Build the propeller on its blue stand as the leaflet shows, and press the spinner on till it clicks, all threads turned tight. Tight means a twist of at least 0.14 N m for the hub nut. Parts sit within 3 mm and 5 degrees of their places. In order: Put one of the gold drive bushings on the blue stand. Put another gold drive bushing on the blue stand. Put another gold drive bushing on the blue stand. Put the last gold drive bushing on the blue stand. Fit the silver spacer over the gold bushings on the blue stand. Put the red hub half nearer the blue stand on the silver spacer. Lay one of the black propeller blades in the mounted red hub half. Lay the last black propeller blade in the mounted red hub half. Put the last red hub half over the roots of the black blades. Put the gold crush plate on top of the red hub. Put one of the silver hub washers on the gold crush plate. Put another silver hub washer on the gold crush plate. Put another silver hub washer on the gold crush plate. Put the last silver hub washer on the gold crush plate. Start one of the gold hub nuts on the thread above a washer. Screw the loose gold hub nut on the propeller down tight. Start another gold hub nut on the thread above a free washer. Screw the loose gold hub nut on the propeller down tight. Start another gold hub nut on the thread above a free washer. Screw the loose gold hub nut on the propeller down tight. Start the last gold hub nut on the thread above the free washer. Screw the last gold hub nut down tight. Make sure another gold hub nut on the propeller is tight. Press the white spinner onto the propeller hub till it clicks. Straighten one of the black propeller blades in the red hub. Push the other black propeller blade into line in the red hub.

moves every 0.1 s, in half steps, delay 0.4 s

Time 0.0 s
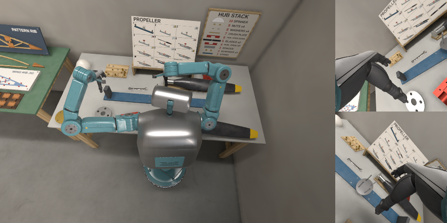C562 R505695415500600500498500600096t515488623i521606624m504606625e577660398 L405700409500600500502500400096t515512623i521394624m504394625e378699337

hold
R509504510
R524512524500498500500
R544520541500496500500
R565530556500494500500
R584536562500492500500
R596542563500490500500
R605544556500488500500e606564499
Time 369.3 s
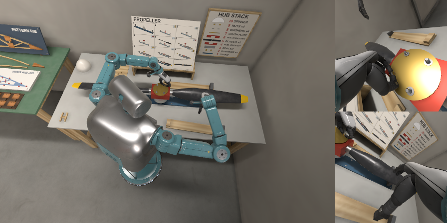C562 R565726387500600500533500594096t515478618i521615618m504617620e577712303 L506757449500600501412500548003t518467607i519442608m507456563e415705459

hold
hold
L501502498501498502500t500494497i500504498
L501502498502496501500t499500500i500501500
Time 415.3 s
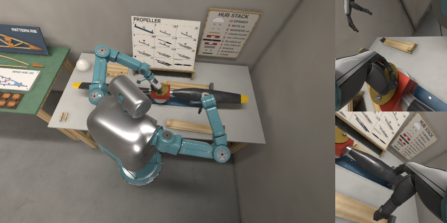C562 R565725387500600500533500594096t515478618i521615618m504617620e577712303 L489756432500600501414500551001t518466606i520443607m507455563e402689458

L499500496501614502500e603508473
L499500496502614501500e598494466
L497500497502614501500e591490462
L497500497502614501500
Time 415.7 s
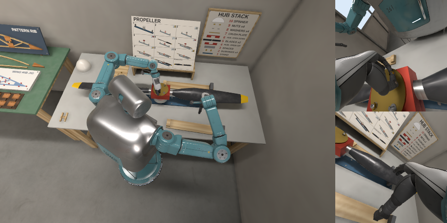C562 R565726387500600500533500594096t515478618i521615618m504617620e577712302 L489756432501600500474500597001t518466606i520443607m507455563e416701459

L498500499502614501500e566474461
L496500499502614501500e552466465
L496500499503606503500e535466471
L498500501503584503500e522464477
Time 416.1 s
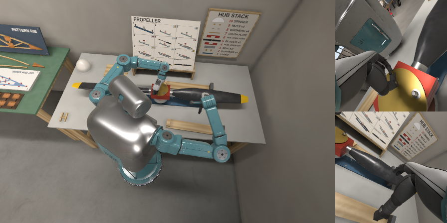C562 R565726387500600500533500594096t515478618i521615618m504617620e577712303 L489757431502600499555500584001t518465606i520443607m507455563e436701453

L498498501502558501500
L500498500502528501500
hold
L500500500
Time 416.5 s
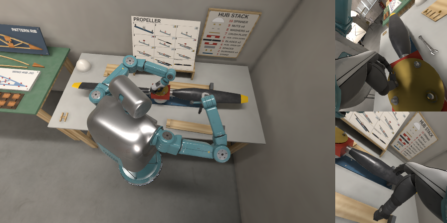C562 R565726387500600500533500594096t515478618i521615618m504617620e577712303 L488757431501600498598499518001t518465606i520443607m507455563e446696446

hold
Lt500495498i500505498
L500500500500498500500t500499500i500501500
L500500500500496500500t500501500i500499500
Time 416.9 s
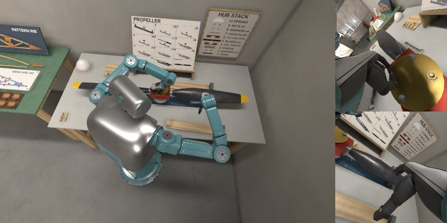C562 R565726387500600500533500594096t515478618i521615618m504617620e577712303 L488757431500600499600500492001t518465606i520442607m507455563e448693444

L500500500500492500500t500502500i500499500
L500500500500488500500t500502500i500498500
L500500500500484500500t500503500i500498500
L500500500500472500500i500498499
L500500500500450500500t500501500i500498500m500500502e492502507
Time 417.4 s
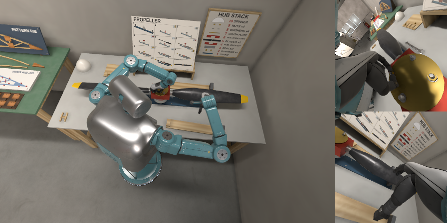C562 R565726387500600500533500594096t515478618i521615618m504617620e577712303 L488756431500600499600500493003t518466606i519441608m507455563e448693444

L502500499500426500500i499498500m500501506
L502500501500406500500m500500507e471508521
L502500501500394500500m500500506
L502500501500390500500t499500500m499500506e440504535
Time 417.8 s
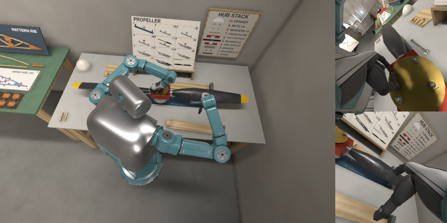C562 R565726387500600500533500594096t515478618i521615618m504617620e577712303 L488757431500600499599500512007t518469606i519439607m507455563e447694445

L502500501499388498500
L501500502499388498500e413492537
L501500502500388500500
L501500502500388500500m500500501e403478523
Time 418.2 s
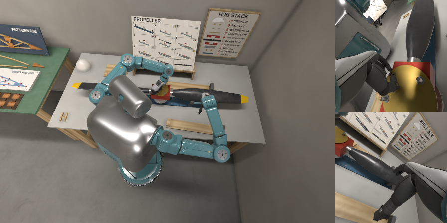C562 R565726387500600500533500594096t515478618i521615618m504617620e577712303 L489757431500600500567500574008t518469606i518437607m507456570e441696449

L501500502499388498500
L499500502499388498500e411454504
L499498502499392498500
L498498501499402498500e463414476
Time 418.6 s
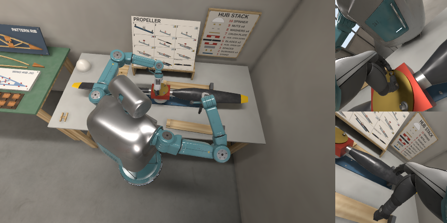C562 R565726387500600500533500594096t515478618i521615618m504617620e577712303 L489757431500600501489499599008t517469606i518437607m506456573e424694456

L499500498499410498500
L499498498499434498500
L498498501499460498500
L499500502502474499500e532446459
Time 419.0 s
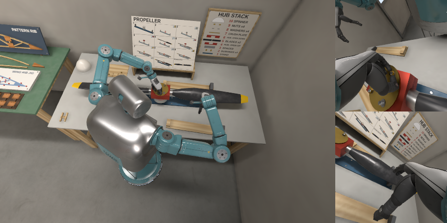C562 R565726387500600500533500594096t515478618i521615618m504617620e577712302 L489757432499600501420499560007t517469606i518437607m506456574e407685457

L498500501501478502500e519468473
L499500498500478500500e507484488
L499500498500478500500
L500500500500476500500
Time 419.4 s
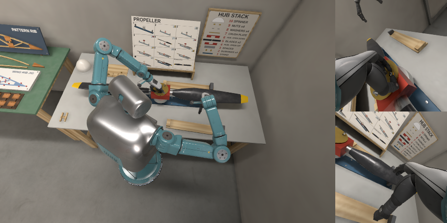C562 R565726387500600500533500594096t515478618i521615618m504617620e577712303 L489757432500600501402500521008t517469606i518437607m506456574e411663447

L501500504500476500500
L501498504500478500500
L500498500500478500500
L498502499500456500500
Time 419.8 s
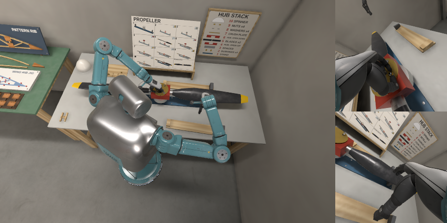C562 R565726387500600500533500594096t515478618i521615618m504617620e577712303 L489757432499600501400499506008t517469606i518437607m506456574e412661444

L498502501500422500500e519530515
L498498501500400500500
L499498498502390499500e583496485
L499500498502388499500
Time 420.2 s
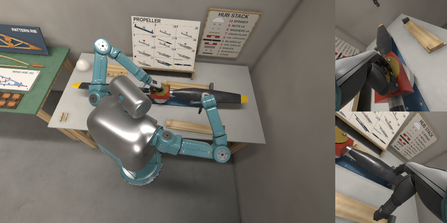C562 R565726387500600500533500594096t515478618i521615618m504617620e577712303 L489756432499600501400499491008t517469606i518437607m506456574e408667449

L498500499502388499500e602498465
L498502499500388500500e590530479
L499502496501386502500
L497502497499398502500
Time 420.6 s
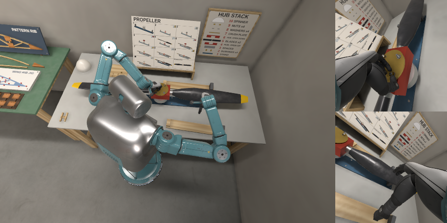C562 R565726387500600500533500594096t515478618i521615618m504617620e577712303 L488756432499600500428499430008t517469606i518437607m506456574e417671450

L499500496501422502500
L499500496501452502500e530506483
L499502498501480502500
hold
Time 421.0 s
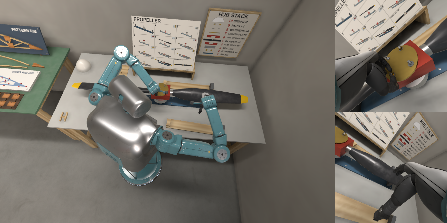C562 R565726387500600500533500594096t515478618i521615618m504617620e577712303 L488756432500600500513499401008t517469606i518437607m506456574e436675445

L500500500500500500500
hold
Lt500495500i500504500
hold
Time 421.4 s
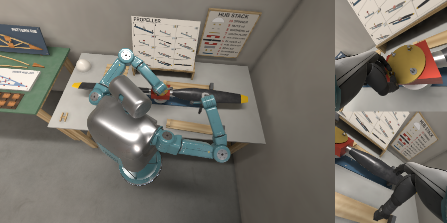C562 R565726387500600500533500594096t515478618i521615618m504617620e577712303 L488757432499600500542500409008t517469606i518437607m506456574e443677442

Li500504500
Lt500502500i500505500
L500500500499504498500i500501500
L500500500499508498500t501498498i501503498m500500499
L500500500500512500500t501493496i501506496m500500497
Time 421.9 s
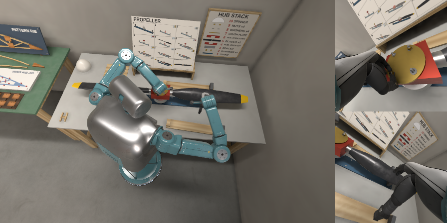C562 R565726387500600500533500594096t515478618i521615618m504617620e577712303 L488757432500600500542500409003t517466607i518440608m506456574e443677442

L500500500500518500500t501491496i501508496
L502500499500534500500m500500497
L500498500500556500500t501492497i502508496m500500497e470484511
L501498502500578500500m500500497
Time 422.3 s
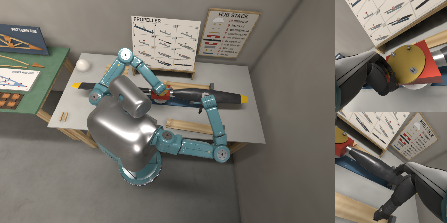C562 R565726387500600500533500594096t515478618i521615618m504617620e577712303 L487757432500600500540499408004t517468606i518441608m506456574e443677442

L502500501500596500500m500500497e431486529
L503500503500608500500i501509496m500500497
L504500501500612500500e404500533
L504500501500612500500t501492496m500500497
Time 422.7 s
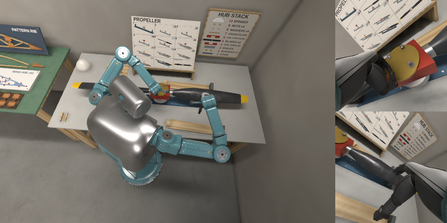C562 R565726387500600500533500594096t515478618i521615618m504617620e577712303 L488757432500600500507500400001t518465606i519442607m506456569e439675444

L504500499498612501500e402508521
L502500499498600501500
L502500499500580500500m500499498
L503502497500566500500e486474489
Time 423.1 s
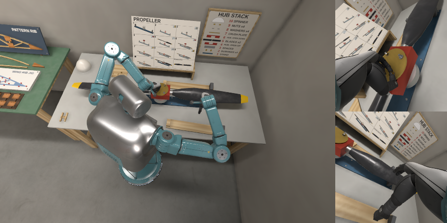C562 R565726387500600500533500594096t515478618i521615618m504617620e577712303 L488757432499600500433500426001t517466606i519443607m506456566e421674450

L501502496498562501500
L501500498500554500500
L504500499499548498500e496514507
L504500499499546498500e478564532
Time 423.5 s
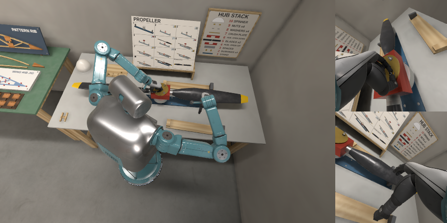C562 R565726387500600500533500594096t515478618i521615618m504617620e577712303 L488757432499600500402499478001t517466606i519443607m506456564e405675453

L504500499500544500500e476588539
L503500497501546502500e485586532
L503500497501562502500e498600528
L501500498500584500500
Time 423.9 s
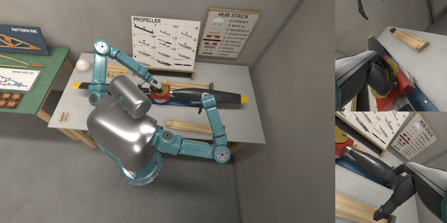C562 R565726387500600500533500594096t515478618i521615618m504617620e577712303 L489757432499600501402499519001t517466606i519443607m506455563e406670451

L501500498500602500500
L501500496501610502500
L501500496501612502500
L501502496501614502500e601518480
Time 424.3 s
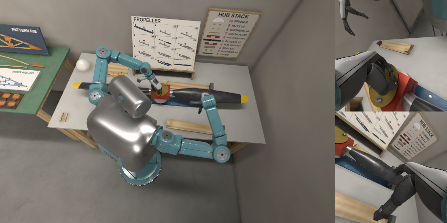C562 R565726387500600500533500594096t515478618i521615618m504617620e577712303 L489757432500600501420499560001t518466606i519444607m506455563e402689458

L498500494501614502500e602504471
L499500496501614502500e596492465
L497500497501614502500
L497500497502614501500e576494462
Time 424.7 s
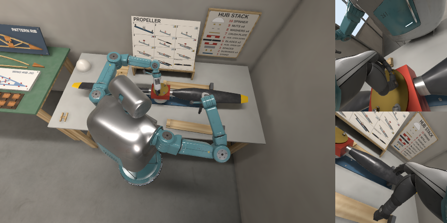C562 R565726387500600500533500594096t515478618i521615618m504617620e577712303 L489757431501600501488499599001t518466606i519444607m506455563e417701459

L498500499502614501500e564476462
L498500499502614501500e550464464
L498500499502602501500
L498500501502580501500e518480484
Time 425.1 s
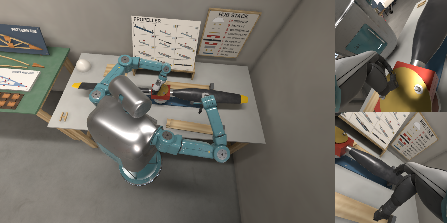C562 R565726387500600500533500594096t515478618i521615618m504617620e577712303 L489757431502600499566499575001t518466606i519444607m506455563e436701452

L500500500502550501500
L500500500504522501500e508484491
hold
hold
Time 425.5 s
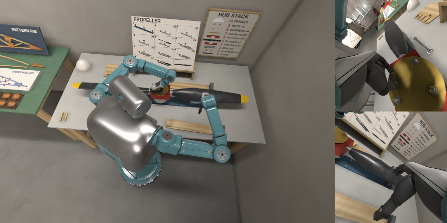C562 R565726387500600500533500594096t515478618i521615618m504617620e577712303 L488757431501600498600499508001t518466606i519443607m506455563e446696446

hold
hold
Lt500495498i500504498
L500500500500498500500t501500500i500501500
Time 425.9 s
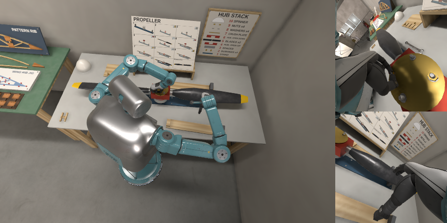C562 R565726387500600500533500594096t515478618i521615618m504617620e577712303 L488757431501600499600499493001t518466606i519443607m506455563e448693444

L499500498500494500500t500501500i500499500
L499500498500490500500t500502500i500499500
L502500499500484500500t500503501i500498500
L502500499500476500500t500503501i500497500
L500500500500456500500t500503500
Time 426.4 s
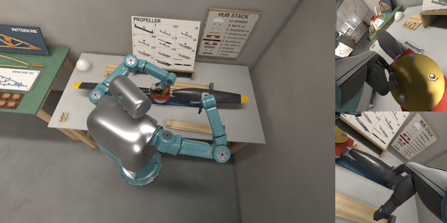C562 R565726387500600500533500594096t515478618i521615618m504617620e577712303 L488757431501600500600499493002t518466606i518443608m506455563e448693444

L500500500500434500500t500500499
L502502501500412500500i499498500m500501505e474508518
L502500501500396500500t499499500m500500506
L502500501500390500500m500500506e445504533
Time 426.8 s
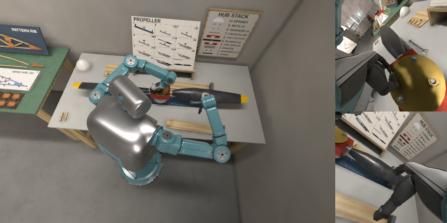C562 R565726387500600500533500594096t515478618i521615618m504617620e577712303 L488757431501600499600499503006t518469607i519441608m506455563e447694445

L502500501500388500500m500500505
L501500504500388500500m500501503e421498536
L501500502498388499500m500500502
L501500502499388498500m500500502e404484527
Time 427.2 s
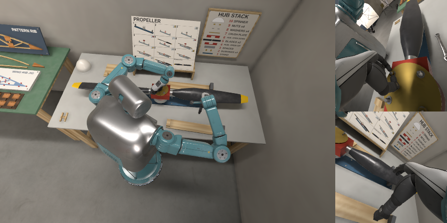C562 R565726387500600500533500594096t515478618i521615618m504617620e577712303 L489757431501600500578499563007t518469606i518438608m506456567e442696449

L501498502499388498500m500500502
L499500502499388498500e408458507
Re501502502 L499500502499390498500
L498498501499404498500
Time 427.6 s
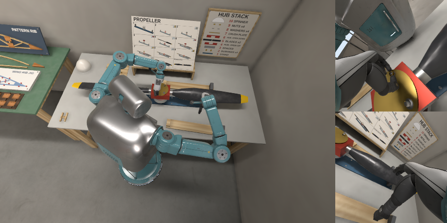C562 R565726387500600500533500594096t515478618i521615618m504617620e577712303 L489757431500600501516499599008t518469607i518437608m506457571e425696456

L500500500499416498500m500500501e483412472
L500500500499428498500
L498498499500448500500
L498498501500468500500
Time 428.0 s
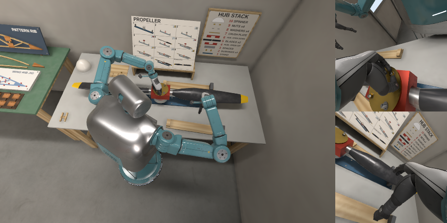C562 R565725387500600500533500594096t515478618i521615618m504617620e577712302 L489757432499600501437499578008t517470607i518437608m506457573e407687458

L501500502500476500500e533444459
L498502501500478500500e523466472
L498500499500478500500e505490490
L499500498500478500500
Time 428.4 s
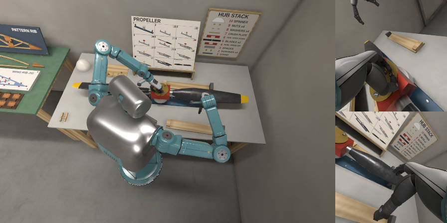C562 R565726387500600500533500594096t515478618i521615618m504617620e577712303 L489757432500600500404499530008t517470607i518437608m506457574e408667449

L501500502500476500500
L501500502500476500500
L500498500500478500500
L500500500500474500500
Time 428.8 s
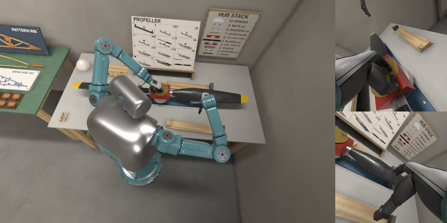C562 R565726387500600500533500594096t515478618i521615618m504617620e577712303 L488757432499600500400499510008t517470607i518437608m506457574e413660444

L498502501500444500500
L498500501500410500500e536522508
L498498501500394500500
L499500498502390499500e594494478
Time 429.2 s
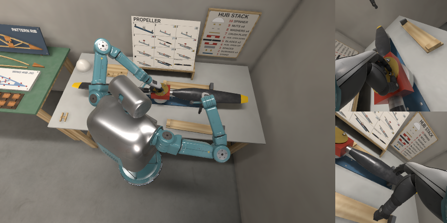C562 R565726387500600500533500594096t515478618i521615618m504617620e577712303 L488757432499600500400499493008t517470607i518437608m506457574e408667449

L498502499502388499500
L498500499500386500500
L499500496501386502500e588540482
L498502494501390502500
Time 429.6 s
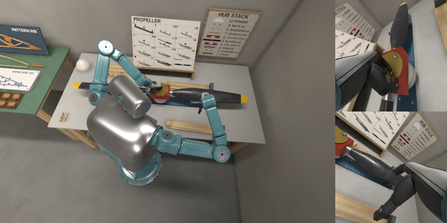C562 R565726387500600500533500594096t515478618i521615618m504617620e577712303 L488757432499600499420499439008t517470607i518437608m506457574e415671450

L497502497501408502500
L499500496501432502500e539504478
L499502496499464502500
L499500498500488500500
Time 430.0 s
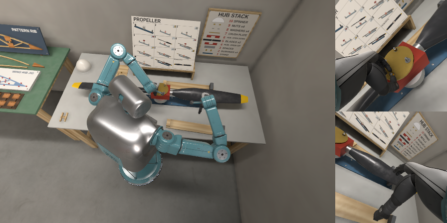C562 R565726387500600500533500594096t515478618i521615618m504617620e577712303 L488756432501600499482499402008t517470607i518437608m506457574e434674446

L500502500500498500500
hold
L500500500t500497499i500502500
Lt500495499i500505500
